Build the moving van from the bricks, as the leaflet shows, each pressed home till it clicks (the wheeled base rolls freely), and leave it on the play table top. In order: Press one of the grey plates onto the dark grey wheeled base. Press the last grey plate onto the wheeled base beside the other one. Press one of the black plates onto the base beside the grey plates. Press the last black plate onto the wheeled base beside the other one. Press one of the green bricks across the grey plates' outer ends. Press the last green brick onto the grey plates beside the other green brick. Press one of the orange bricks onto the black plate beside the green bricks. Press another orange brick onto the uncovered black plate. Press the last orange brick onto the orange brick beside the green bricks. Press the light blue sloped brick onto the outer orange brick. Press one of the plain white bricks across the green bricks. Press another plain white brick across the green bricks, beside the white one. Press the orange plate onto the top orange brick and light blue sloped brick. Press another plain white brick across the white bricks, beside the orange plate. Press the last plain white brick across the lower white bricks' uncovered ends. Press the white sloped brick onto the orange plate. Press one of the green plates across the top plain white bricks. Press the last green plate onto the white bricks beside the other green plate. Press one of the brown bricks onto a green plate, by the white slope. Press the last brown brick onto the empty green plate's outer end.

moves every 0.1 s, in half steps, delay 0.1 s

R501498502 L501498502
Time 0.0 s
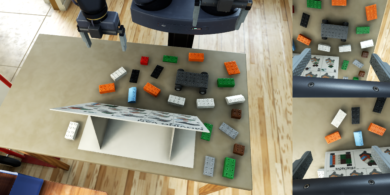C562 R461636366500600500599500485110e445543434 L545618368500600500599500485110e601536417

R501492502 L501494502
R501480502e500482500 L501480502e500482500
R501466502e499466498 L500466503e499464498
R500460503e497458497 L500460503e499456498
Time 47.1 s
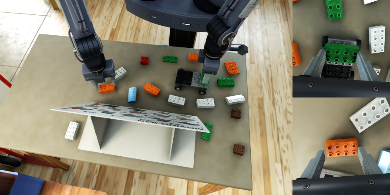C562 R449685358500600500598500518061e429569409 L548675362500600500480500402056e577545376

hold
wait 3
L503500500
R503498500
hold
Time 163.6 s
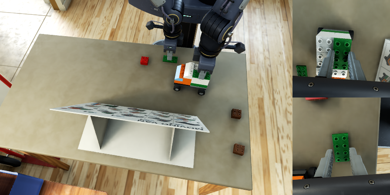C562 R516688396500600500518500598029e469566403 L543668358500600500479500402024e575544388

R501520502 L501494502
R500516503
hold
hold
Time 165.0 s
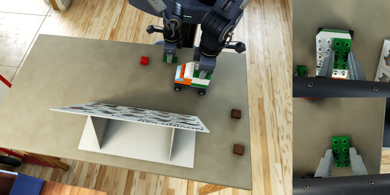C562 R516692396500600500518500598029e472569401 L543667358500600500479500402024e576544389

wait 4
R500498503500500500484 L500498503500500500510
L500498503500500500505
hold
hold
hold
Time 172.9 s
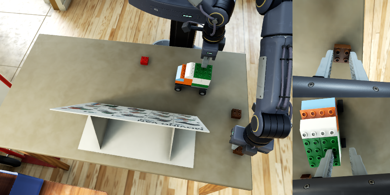C562 R547667371500600498520502598029e485568401 L572689295500600500595500469029e576588361

R497486503
hold
hold
hold
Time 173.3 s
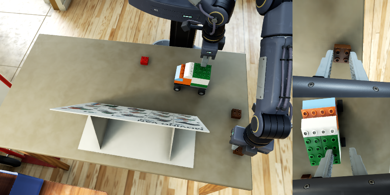C562 R546665371500600500520500598029e485568401 L572689295500600500595500469029e576587361

hold
R498498501500500500540 L500500503500500500484
R498498501500500500540
R500498503500500500540
R500500503500500500540
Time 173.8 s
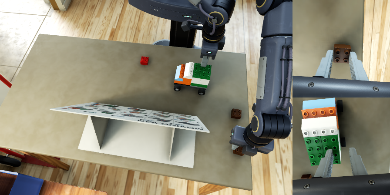C562 R546665371500600500520500598029e485568401 L572689295500600500595500469029e576587361

R500500503500500500540 L500500503
R498498501500500500531
R498498501
hold
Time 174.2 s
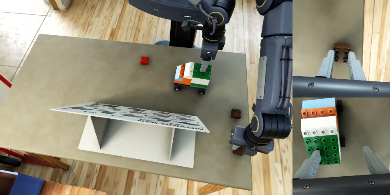C562 R546665371499600500520500598080e485568401 L572688295500600500595500469024e576587361

L500498503
R497488503 L500488506
R495476507 L495474510
R479472521 L484458527500498500500
R459478541 L474452549
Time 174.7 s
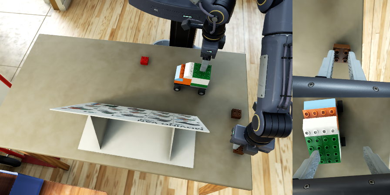C562 R546663371499600500520500598080e484566402 L572687295500600500595500469024e576585362

R438488557e442466524 L462446573500496500500
R426498570 L454444590500496500500
R417506575 L449444600500496500500
R418512577 L448446604500496500500
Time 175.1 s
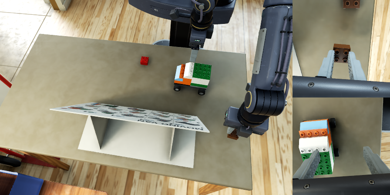C562 R535661381500600500520500598080e474559407 L565677308500600499596500472024e573568369

R432520565 L449450603502494499500
R448526550 L449450603503494500500
R470528529 L449452603503494500500
R486526515 L449452603
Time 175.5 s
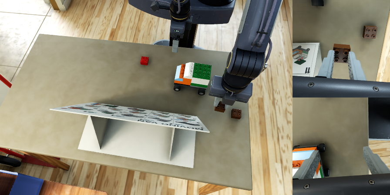C562 R520664394500600500520500598080e465554413 L554666329500600499597500475024e569551382

R497518505 L446454605500496500500
L449460603500494500500
L456478592
L465502573
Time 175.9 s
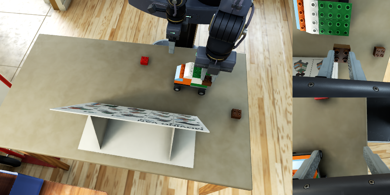C562 R519668396500600500520500598080e465555412 L544657350500600499598500479024e566539397

L479520542
R500500500 L490526519
L498518504
L501508502
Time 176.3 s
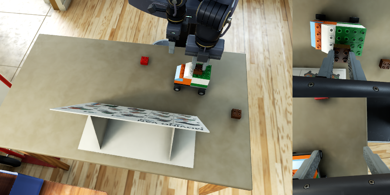C562 R519668396500600500520500598080e465555412 L539659360500600500598500479024e563538400

hold
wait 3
L500500500
hold
hold
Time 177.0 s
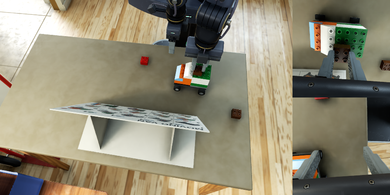C562 R519668396500600500520500598080e465555412 L539661360500600500598500479024e562538399

hold
L501502502500498500500
L501506502
L502508499
L500506497
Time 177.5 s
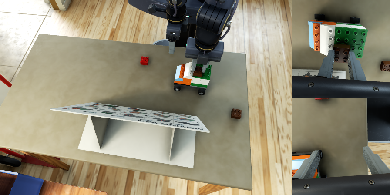C562 R519668396500600500520500598080e465555412 L539662359500600500598500480024e562539398

L500506500
L498510501
L500514503
L501512502
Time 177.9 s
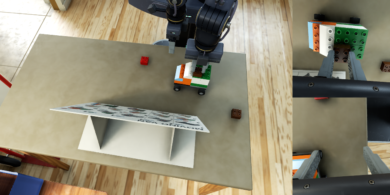C562 R519668396500600500520500598080e465555412 L539663359500600500598500480024e562539397

L501504502
L501496502
hold
hold
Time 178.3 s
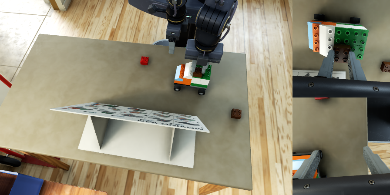C562 R519668396500600500520500598080e465555412 L539663359500600500598500480024e562539398

L500496503
hold
L500496503500500500510
L500496503500500500505
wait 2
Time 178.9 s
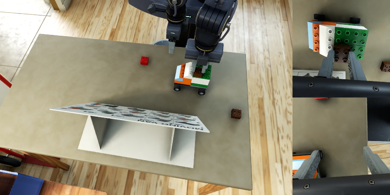C562 R519668396500600500520500598080e465555412 L539663359500600500598500480030e562539398

hold
hold
L500496500
L500484500
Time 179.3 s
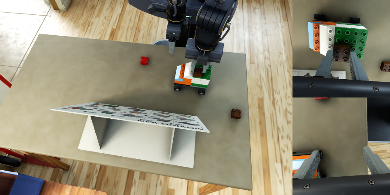C562 R519668396500600500520500598080e465555412 L539662359500600500598500480029e562539398

L506470498
L527470479
L551480458
L576504439
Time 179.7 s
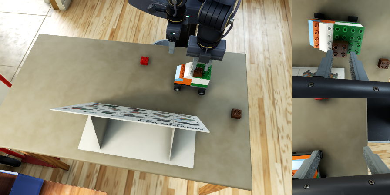C562 R518668396500600500520500598080e465555412 L541658358500600500598500480029e565537400

L590526427
L596542421
L596548421
L592558425
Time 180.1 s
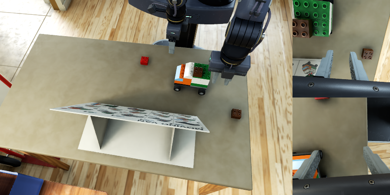C562 R519668396500600500520500598080e465555412 L558662343500600500598500480029e573543391

L581566435
L558574454
L530572477
L511558491
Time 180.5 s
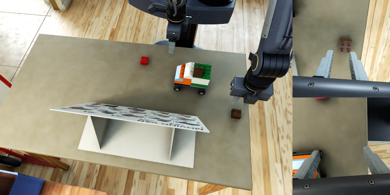C562 R519668396499600500520500598080e465555412 L575675330500600501598500480029e579555378

L502538499
L498518501
hold
hold
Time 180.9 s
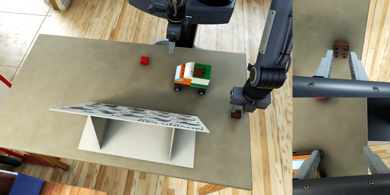C562 R519668396499600500520500598080e465555412 L576685329500600500598500480029e580561373

hold
hold
hold
L498496504
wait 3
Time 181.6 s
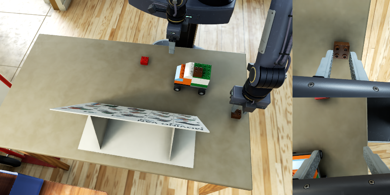C562 R519668396500600500520500598080e465555412 L576685329500600500598500480029e580561373

L498508501
L498516501
L498520501
L498516501
hold
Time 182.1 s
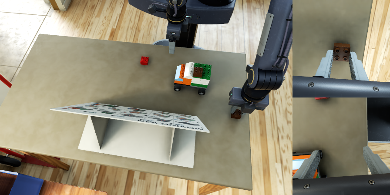C562 R519668396500600500520500598080e465555412 L576687329500600500598500480029e579563372

L500502503
hold
hold
L500500503500500500484
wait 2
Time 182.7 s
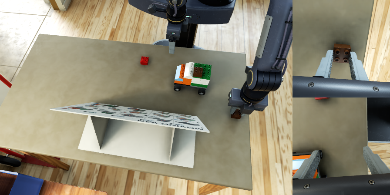C562 R519668396500600500520500598080e465555412 L576689329500600500598500480029e579564372

hold
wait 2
L501492502
L501476502
L498450504
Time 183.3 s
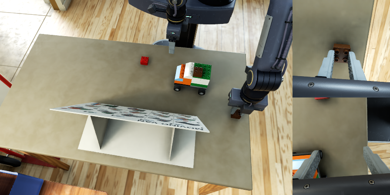C562 R519668396500600500520500598080e465555412 L576688329500600500598500480024e579564372

L495424507
L481408524
L463404551
L444416578
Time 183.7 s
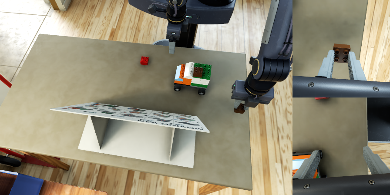C562 R519668396499600500520500598080e465555412 L575675330500600500598500480024e580554379

L433434596
L426450604
L425462608
L428472603
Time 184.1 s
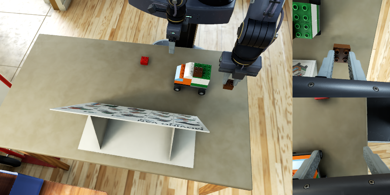C562 R519668396499600500520500598080e465555412 L562661348500600499598500480024e576540394

L439486588
L458504561
L478518533
L492520512
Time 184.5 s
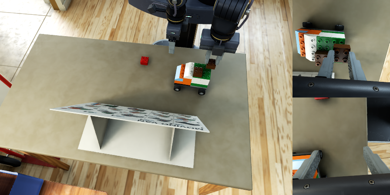C562 R519668396500600500520500598080e465555412 L550658365500600499598499480024e571534404

L498512504
hold
hold
hold
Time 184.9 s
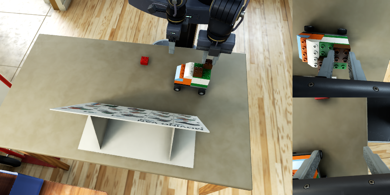C562 R519668396500600500520500598080e465555412 L549661367500600500598500480024e569535402

L499500498
L499500496
L500504497
L500506500
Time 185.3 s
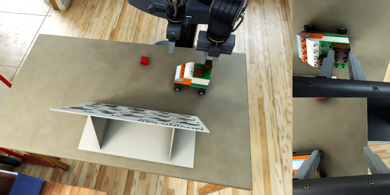C562 R519668396500600500520500598080e465555412 L549661366500600500598500480024e569535402

L498506501
L499504498
L500506500
L500508503
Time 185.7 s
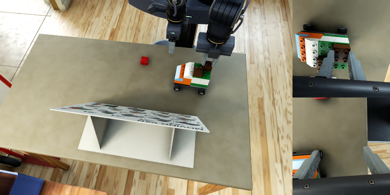C562 R519668396500600500520500598080e465555412 L549662366500600500598500480024e568536401

L500512503
hold
L501502502
L501496502
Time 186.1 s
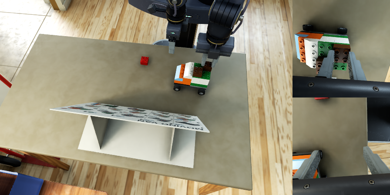C562 R519668396500600500520500598080e465555412 L548663366500600500598500480024e568537400

L500494503
hold
hold
hold
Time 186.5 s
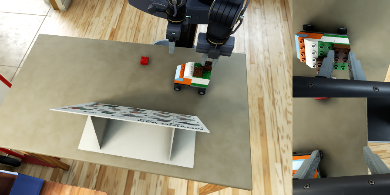C562 R519668396500600500520500598080e465555412 L549663366501600500598499480024e568536401

L500496500498500501540
L500498500498500501540
L500498503500500500540
L500498503500500500540
L500498503500500500538
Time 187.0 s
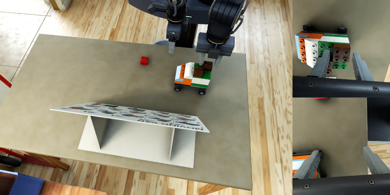C562 R519668396500600500520500598080e465555412 L549662366500600500598500480049e568536401

hold
hold
hold
L498496501
L500486503
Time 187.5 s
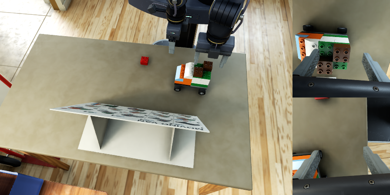C562 R519668396500600500520500598080e465555412 L549662366500600500598500480079e568536401

L504472505
L515454514e526476539
L525440523
L537426537
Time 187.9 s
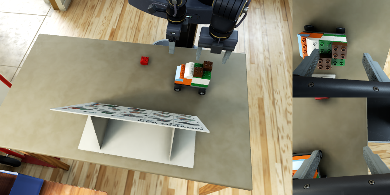C562 R519668396500600500520500598080e465555412 L550656367500600500598500480079e571534405

L549422547
L556420552
L556426552
L549442547
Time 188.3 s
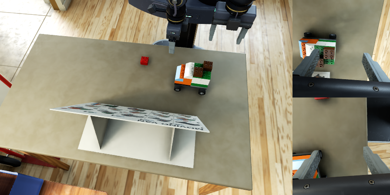C562 R519668396500600500520500598080e465555412 L560640376500600499598500480079e589528422

L541464541
L525490526
L511510512
hold
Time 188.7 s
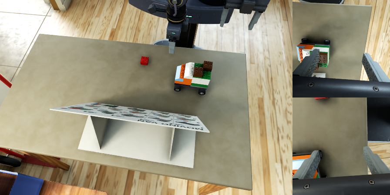C562 R519668396500600500520500598080e465555412 L568634383500600499598500480079e605529435

hold
L500498503
hold
R498496501
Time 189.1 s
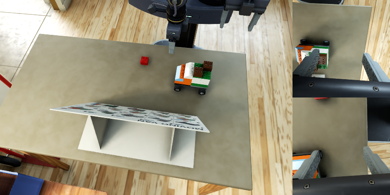C562 R519668396500600500520500598080e465555412 L568636383500600500598500480079e604529434

R498486501
R494472502
R481456506
R463446509e452474542
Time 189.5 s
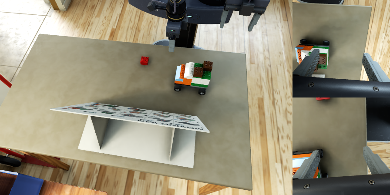C562 R518664396500600500520500598080e464553413 L568636383500600500598500480079e604529434

R444438512
R428432512
R418430516
R418436516
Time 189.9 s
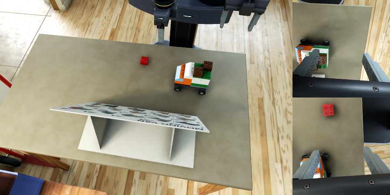C562 R506652398500600500520500598080e453547425 L568636383500600500598500480079e604529434

R428454515
R441474512
R464498507
R486514502500500500500
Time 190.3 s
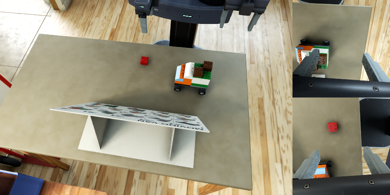C562 R492644400500600500520500598080e444541441 L568636383500600500598500480079e604529434

R498514501
hold
hold
L500500503
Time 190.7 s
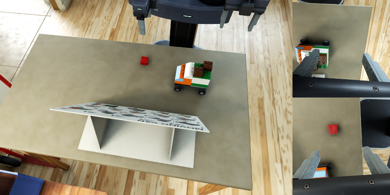C562 R491646400500600500520500598080e443541441 L568636383500600500598500480079e604529434

hold
hold
hold
hold
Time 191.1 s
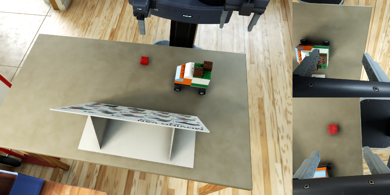C562 R491646400500600500520500598080e443541441 L568636383500600500598500480079e604529434

hold
hold
hold
hold
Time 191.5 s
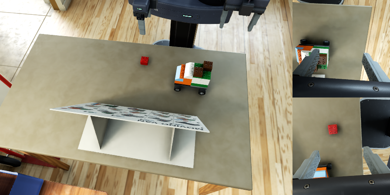C562 R491646400500600500520500598080e443541441 L568636383500600500598500480079e604529434

done
